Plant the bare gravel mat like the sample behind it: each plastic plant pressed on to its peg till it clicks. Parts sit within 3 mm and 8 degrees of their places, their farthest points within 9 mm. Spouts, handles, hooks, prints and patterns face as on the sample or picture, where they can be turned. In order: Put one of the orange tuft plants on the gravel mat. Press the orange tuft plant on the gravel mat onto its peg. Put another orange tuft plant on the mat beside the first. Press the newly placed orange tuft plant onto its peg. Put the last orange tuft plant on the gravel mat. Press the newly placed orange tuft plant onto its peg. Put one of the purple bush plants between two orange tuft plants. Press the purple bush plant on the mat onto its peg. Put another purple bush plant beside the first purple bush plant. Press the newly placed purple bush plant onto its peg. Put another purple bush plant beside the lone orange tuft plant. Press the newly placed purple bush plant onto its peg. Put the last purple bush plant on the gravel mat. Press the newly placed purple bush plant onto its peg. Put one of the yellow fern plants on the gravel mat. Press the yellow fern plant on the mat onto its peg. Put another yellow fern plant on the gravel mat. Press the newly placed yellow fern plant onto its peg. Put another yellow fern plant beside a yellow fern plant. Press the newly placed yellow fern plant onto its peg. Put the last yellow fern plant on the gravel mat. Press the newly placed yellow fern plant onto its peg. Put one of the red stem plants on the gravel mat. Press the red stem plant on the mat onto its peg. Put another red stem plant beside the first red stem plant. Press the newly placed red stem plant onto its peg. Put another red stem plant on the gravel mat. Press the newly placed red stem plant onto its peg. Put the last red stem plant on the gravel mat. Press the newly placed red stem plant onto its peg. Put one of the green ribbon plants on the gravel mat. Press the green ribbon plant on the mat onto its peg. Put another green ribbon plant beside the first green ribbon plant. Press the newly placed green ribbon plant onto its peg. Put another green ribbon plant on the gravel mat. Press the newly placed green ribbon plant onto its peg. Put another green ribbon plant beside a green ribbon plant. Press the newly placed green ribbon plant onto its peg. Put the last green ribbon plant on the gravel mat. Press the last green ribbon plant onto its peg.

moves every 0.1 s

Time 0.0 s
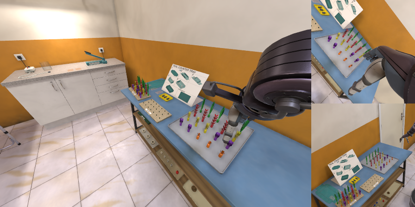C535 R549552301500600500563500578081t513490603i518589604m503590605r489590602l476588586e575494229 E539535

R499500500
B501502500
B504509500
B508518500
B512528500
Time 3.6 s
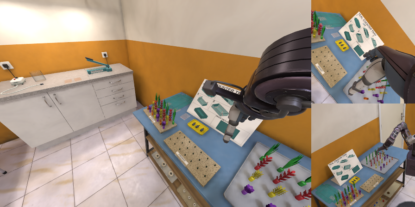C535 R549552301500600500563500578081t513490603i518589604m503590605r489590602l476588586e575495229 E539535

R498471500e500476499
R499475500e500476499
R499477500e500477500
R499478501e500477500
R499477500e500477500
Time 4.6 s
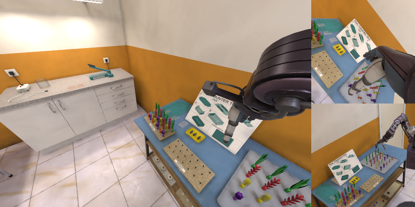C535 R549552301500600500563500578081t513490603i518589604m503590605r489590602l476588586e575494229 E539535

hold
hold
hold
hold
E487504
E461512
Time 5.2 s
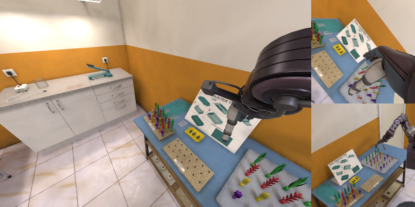C535 R547552302500600500561500579081t513490603i518589604m503590605r489590602l476588586e575494231 E537536

E426522
E394531
E372537
E366539
E375537
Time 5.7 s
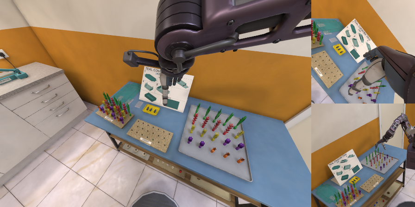C545 R501549319500600500509500600081t513490603i518589604m503590605r489590602l476588586e563491274 E505545

E400530
E436519
hold
hold
hold
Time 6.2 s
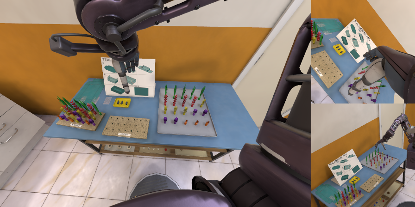C549 R477547318500600500481500598081t513490603i518589604m503590605r489590602l476588586e548490291 E489550

R499500499
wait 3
Rr500499500
Ri501500500r500485501l500495502
Ri502500500m501500500r501459492l503472506
Rm502500500r502447467l506450491
Rr502461457l506451467
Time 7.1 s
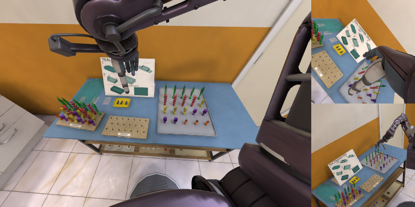C550 R477547317500600500481500598081t513490603i519589604m504590605r490550594l480561591e548490292 E488550

Rr501483465l502471461
hold
Rr500499494
Rr500500498
R498500498499500500500r500500498l501500498
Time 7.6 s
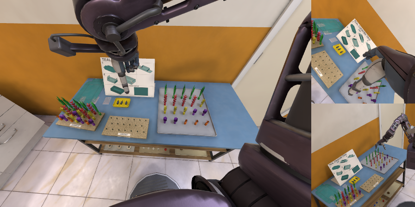C550 R477547317500600500481500598081t513489603i520589604m505590605r491533558l482532552e548490292 E488550

R498502496496500502500r500500498
R497505492492501504500
R496508488487502507500r500500498l500501499e507505505
R494510484481503510500e509506506
R491509480476504514500e512509508
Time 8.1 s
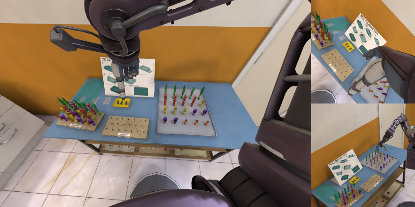C550 R475551312489597480482518597081t513489603i520589604m505590605r491533556l482533550e551492294 E488550

R489506476472506517500e514512511
R487501474468508520500e516515511
R484495473464510523500e519518512
R482486477461513525500e520520513
R481476483457516527500e522522513
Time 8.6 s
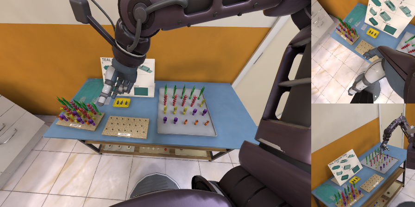C550 R466548299451561438482563576081t513489603i520589604m505590605r491533556l482533550e559499299 E488550

R481467493454520529500e524525512
R484460506452524530500e525528511
R489455522450529531500e527530509
R498456541449533529500e528531507
R507463558447536528500e528532505
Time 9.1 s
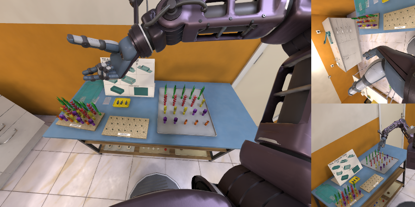C550 R460525309413475457463590522081t513489603i520589604m505590605r491533556l482533550e570511303 E488550

R519474573445538526500e528533503
R531491582445540522500e528533500
R542509587444541518500e528533497
R552529584443542515500
R560549574442540512500e525530491
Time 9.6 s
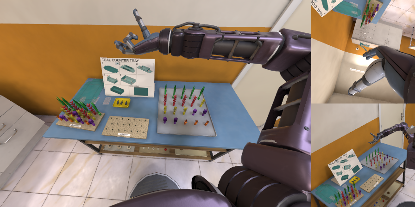C550 R480527352432452556432570478081t513489603i520589604m505590605r491533556l482533550e583527303 E488550

R564565560442538510500e524529489
R567577543442536507500e523528487
R572584528439536508500e523527484
R574585511436536512500e524526480
R575583496435539516500e524526477
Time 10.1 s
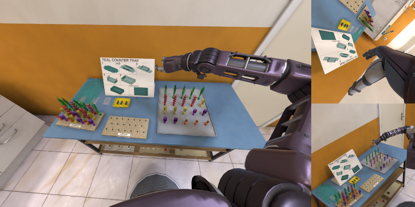C550 R517567369485531594407528476081t513489603i520589604m505590605r491533556l482533550e595540296 E488550

R570574481437539517500e522522475
R562564469441536516500e520518474
R550552462447532515500e517516476
R539540460454528513500
R530529462461524511500
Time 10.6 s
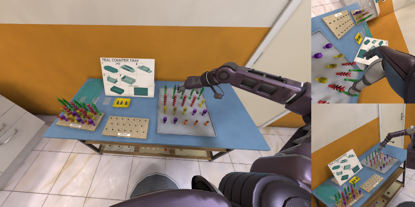C550 R543597352506594534402499521081t513489603i520589604m505590605r491533556l482533550e604550284 E488550

R522520466468519509500
R515513473475515507500
R510508480482511505500
R505504488489506503500
R502501494
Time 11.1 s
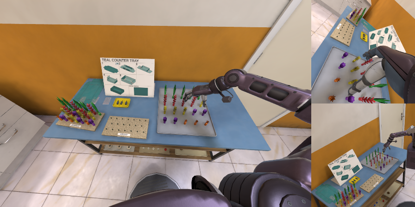C550 R550602340500600500409500541081t513489603i520589604m505590605r491533556l482533550e607551277 E488550

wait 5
R498499500
hold
hold
hold
R498508500t500510501i500487501m500489500
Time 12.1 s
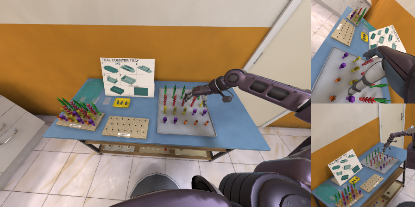C550 R550602340500600500409500540081t513489603i520589604m505590605r491533556l482533550e607551277 E488550

R498518501t500512501i500485501m500488500
R499532502t500512501i500487500m500488500
R499542503t500512500i500489500m500488500
R499550502t500512500i500488500m500488500
R499552502t500513500i500488500m500488500
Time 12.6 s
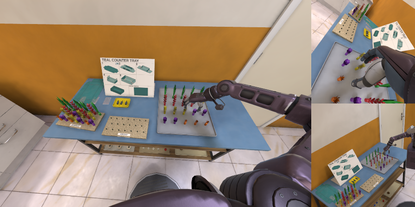C550 R549618341500600500409500540050t513507605i520569606m505571605r491533556l482533550e605554281 E488550

R500548501t500511500i500495500m500488500
R499542500t500508500i500495500m500495500
R499534500t500503500m500495500
R499527500i500499500m500499500
R499519500t500507499i500496500m500494499r500500499
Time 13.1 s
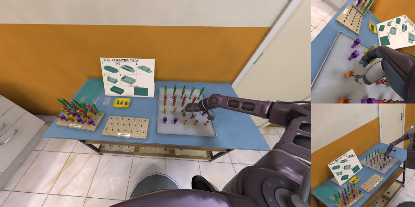C550 R549638342500600500409500540030t513517605i520560605m505560605r491533556l482533550e602561286 E488550

R499513499t500501500i500499500m500499500r500501500
R499506499t500508499i500495499m500496499r500500499l500500499
Rt500498500i500501500m500502500r500500501l501500500
hold
Rl500500501
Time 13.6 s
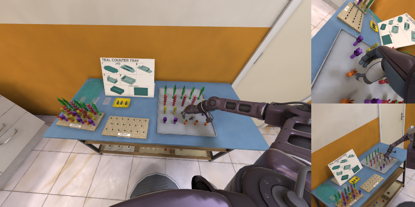C550 R549641342500600500409500540025t513521604i520558605m505559605r491534556l482533550e601562287 E488550

hold
R499505499
R499514499r500500499
R499522499e494508507
R499524499
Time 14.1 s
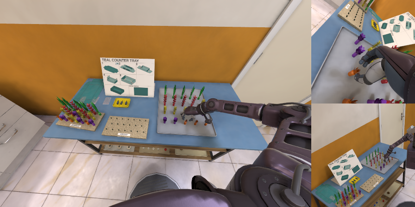C550 R549646341500600500409500540028t513519604i520559605m505560605r491534556l482533550e600564288 E488550

R499522500
R499519499
R499514499t500511500i500488500m500489500
R499508499
R499503499t500505500i500495500m500496500
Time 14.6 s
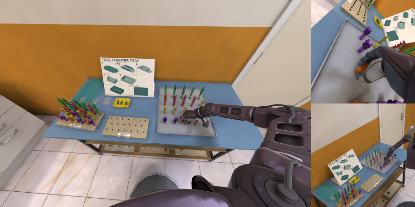C550 R549654341500600500409500540013t513526604i520551606m505552605r491534555l482533550e598568290 E488550

Rt501506499i499497499m500498499l501500499
R500500500t501510497i499495498m500497498r500500498l501500498
Rt501512497m500494498
Rt501510497i499493498r500500497l501500498
Rt501510497l501500498
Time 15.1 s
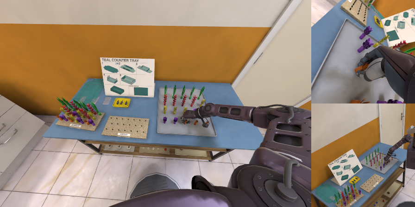C550 R550655342500600500409500540008t513529604i520550606m505550605r492533553l483533548e598569291 E488550

R499495499t500508498r500500498
R499486499i499494498m500497499r500500498l500500498
R499475499r500500498l500500498
R499466499i499495498r500500498
R496463499
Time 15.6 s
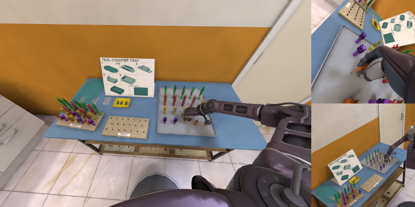C550 R550645341500600500409500541008t512529604i520550605m506550605r492533550l482533545e600564288 E488550

R490465499t502509497r500501498l500500498
R477470498e501485502
R462475496
R449480495
R442485495t501510497i499494498m499496498r500501499l500501499
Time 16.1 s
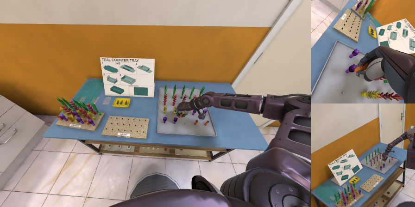C550 R534632340500600500408500540008t513529604i520550605m506550605r492534548l482533544e599558291 E488550

R440490495t501508497i499495498
R439493494
R438495494m500497499r500501499l500501500
R439498494e464506531
R437499494e459507531
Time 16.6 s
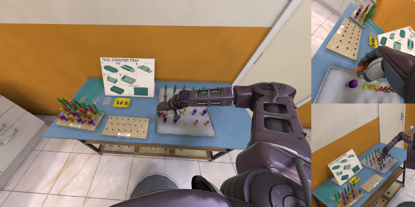C550 R505629338500600500408500540008t513529604i520550605m505550605r492536547l482535543e585559306 E488550

R438501494
R438502494
R439503493
R439504494t501510497i499494498m500496498
R439505494t501511496i499493498m500495498
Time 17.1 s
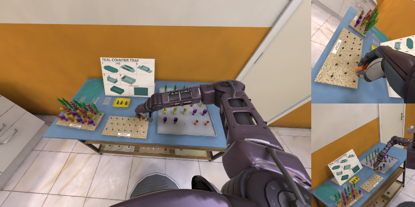C550 R475631336500600500409500540008t513529604i520550605m505550604r492536547l482535543e562565318 E488550

R439506494t501512496e446513511
R440507493e443510508
R440508494
R440510494
R440511494
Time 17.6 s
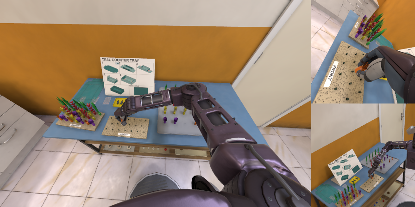C550 R447635333500600499409500540008t513529604i520550605m505550605r492536547l482535543e535571321 E488550

R441513494
R445515494
R451515495
R460516496e459520478
R471517497e469522478
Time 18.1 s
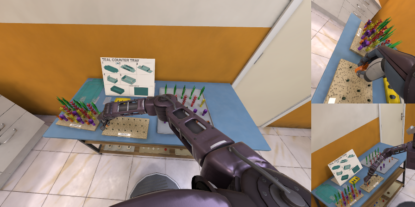C550 R423642331500600499409500540008t512529604i520550605m505550605r492536547l482535543e510578314 E488550

R482517498e479522480
R491515500e489516486
R498511500t501510497i499494498e495511492
Rt501507498i499495499m500496499
hold
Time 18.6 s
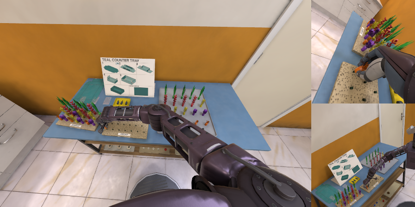C550 R419648331500600500409500540008t513529604i520550606m505550605r492536547l482535543e503585307 E488550

hold
Rt500508498
hold
hold
hold
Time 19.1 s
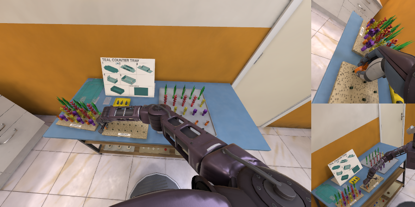C550 R419648331500600500409500540008t512529604i520550606m505550605r492536547l482535543e504585308 E488550

R501500499
hold
hold
hold
R499500498
R498502497
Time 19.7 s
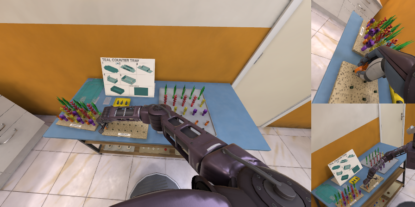C550 R419648331500600500409500540008t512529604i520550606m505550605r492536547l482535543e504586308 E488550

R498506496
R499508497
R499506499
hold
hold
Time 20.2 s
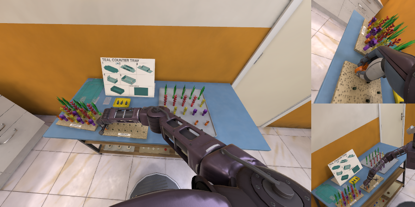C550 R419651331500600500409500540008t512529604i520549606m505550605r492536547l482535543e503587306 E488550

R500500499
hold
Rt501504499i500498499m500498499
R500501499t501500500i500499500m500499500
R501502500t500498500i500502500m500502500
R501501500t500496500i500504500m500505500
R501497500t500491500i500511500m500510500r500500501l500500501
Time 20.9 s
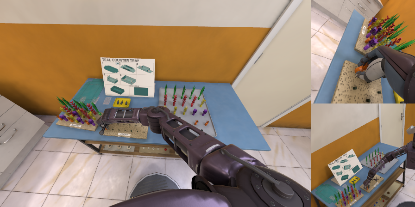C550 R419651331500600500409500540012t512526604i520551606m505551605r492536547l482535543e503587306 E488550

R500491499i500510499r500497503l500499503
R500484499t500495500i500506500r500498505
R500478499r500499503l501499505
R500477499t500508500i500495500m500495500r500500506l501499505
R501479498t500507500i500494500m500495500
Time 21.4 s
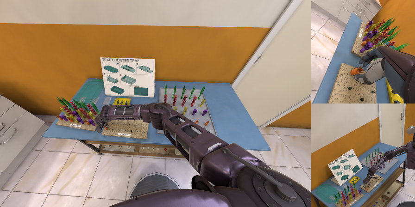C550 R419644331500600500409500541026t512520605i520559606m505559605r492534552l482533548e505584309 E488550

R501485498i500494500m500495500
R501491498t500505500i500495500m500495500
Rt500504500i500494500m500495500
Rt500504500i500494500m500495500
R500501499t500504500i500495500m500495500
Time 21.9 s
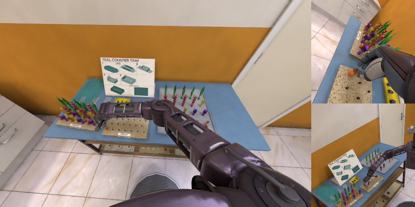C550 R420640330500600500409500541009t513529605i520550606m505551605r492533556l482533550e506582310 E488550

R500503499t500504499i500498499m500498499r500500499
R499506499t500502500i500498500m500497500r499500500
R499508499t500504499i500497499m500498499r500500499
R500511499t500499500i500501500m500501500r500501500
R501512499t500499500i500500499m500500501
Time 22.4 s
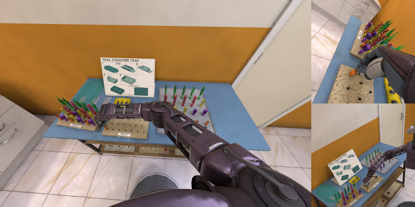C550 R419642331500600500409500540000t513533604i520546605m505546604r492534555l482533550e505584310 E488550

R501513499i500501500
Rt500501500i500499500m500501502
Rt501507498i499496499m500500501r500500498l500500498
Rt502511496i499494498m500498499
Rr500500498
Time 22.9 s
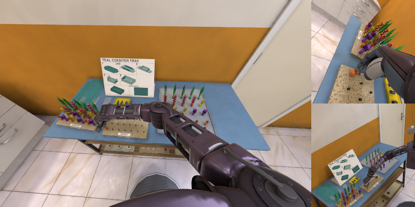C549 R419643331499600501408499540000t512534603i520545604m505546603r492534554l482533549e504584310 E488550

R501511500t501507498i499497499m500499500r500500498l501500498
R500505500t501503499i499498499m500501501r500500498
R501498501
R502490501t501498501i500501500m500505502e505491507
R506482501t500490502i500508501m500510502r500500502l500500501
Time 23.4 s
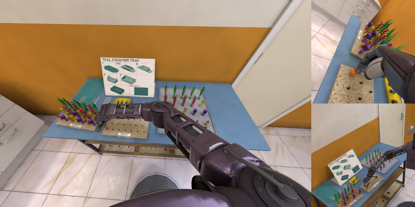C550 R420641330500600500409500541000t513536603i519546604m505546604r492534552l483533547e506583310 E488550

R519476500t500484502i500513501m500513502r499501503l500500503
R532475501500499500500t500485501i500512500
R545478503i500507500m500506500r500500502
R553482503500498500500l500500501
R559486503
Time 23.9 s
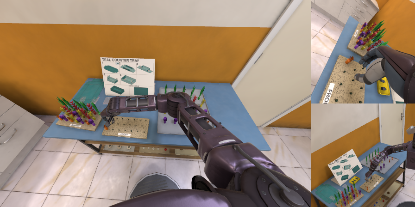C550 R436631332500600501408499539027t513520604i520559605m505559605r492534555l482533550e524578318 E488550

R560489503499498500500e560488509
R560493503499498499500e559488504
R559495504499497499500
R559496503
R560497503500498500500
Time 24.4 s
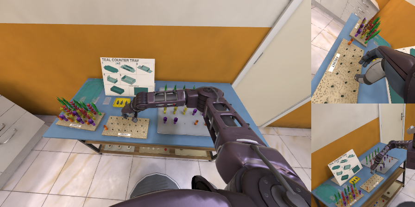C550 R464627334500600500407500536028t513519604i520559605m505559605r492534555l482533550e552574319 E488550

R560498503500498500500
R559499503500497499500
R559500504
R559501503500498499500e547485477
R558502503499498500500
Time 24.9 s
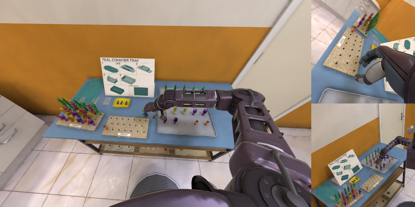C550 R494627335500600500406500533028t513519604i520559605m505559605r492534555l482533550e578569309 E488550

R558502504499498500500
R558503504500498500500
R558504504500498499500
R558505504500498499500
R559506504500498499500
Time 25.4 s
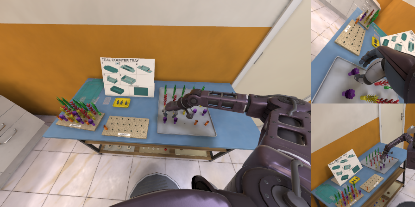C550 R522628337500600500405500530028t513519604i520559605m505559605r492534555l482533550e595564295 E488550

R558507504500497500500
R558508504
R557509504500498500500
R555510503500498499500
R550512503500498499500
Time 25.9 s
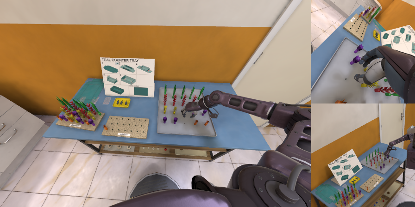C550 R551633339499600500404499527028t513519604i520559605m505559605r492534555l482533550e604562283 E488550

R543513503500498499500
R533514503
R525515502e499502501
R514514500500499500500
R506511500
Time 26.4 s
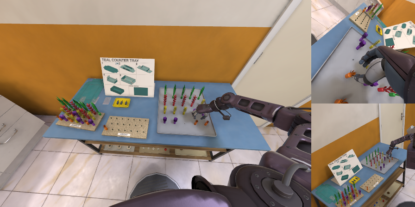C550 R566640340500600500403500525028t513519604i520559605m505559605r492534555l482533550e604563282 E488550

R501507499
hold
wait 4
R498499500
hold
hold
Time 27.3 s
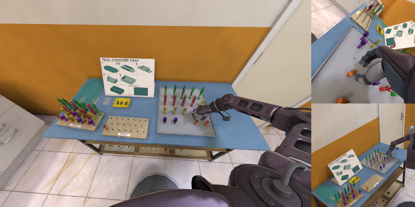C550 R567641340500600500403500525028t513519604i520559605m505559605r492534555l482533550e604564282 E488550

hold
R499509499
R499519499
R499525499
R499523500
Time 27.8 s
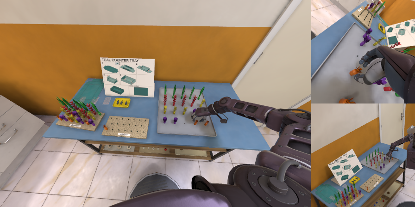C550 R567648340499600500403500524028t513519604i520559605m505559605r492534555l482533550e602567284 E488550

R499520500
R500516499t500506500i500494500m500495500
R499511499
R499506499t500506499i500497499m500498499r500500499l500500499
Rt500503500i500495500m500496500r500499500l500499500
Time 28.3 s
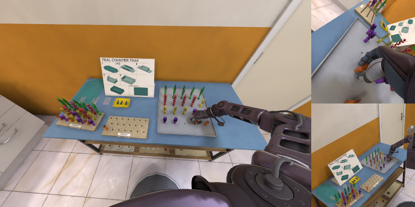C550 R567655340499600500403500525017t513525604i520554605m505555604r492534555l482533550e600571285 E488550

R499500500t500503500i500495500m500496500l500499500
Ri500496501m500497501r500500501l500500501
Rt500503500i500496500m500496500l500501500
Rt500502500m500496500
R499498499t500503499i500497499m500499499r500500499
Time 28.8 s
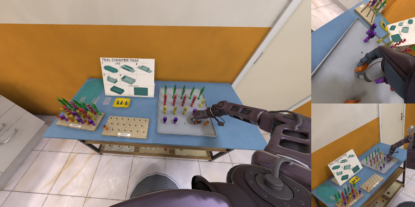C550 R567655340500600500403500524010t513527605i520550606m505550605r492534556l482533550e600571286 E488550

R499491499t500505498i499497498m500499499r500500497l500500498
R498482499t501506498
R491471499i499497499
R482465498t501506498i499496499m500498499r500500498l501500498
R468464497t501507498i499495499r500500498
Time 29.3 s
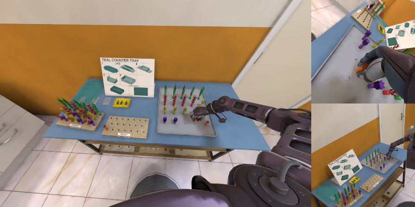C550 R562643340500600500403500524009t513528604i520550605m505550604r492534552l482533548e602566283 E488550

R456468495i499494498m500497499r500500498l501501498e501486503
R447475494t501507498r500500498l500500498
R443481494500500500500t501508498r500500498
R440486494r500500498l500500498
R440489494t501509498m500497499r500500498
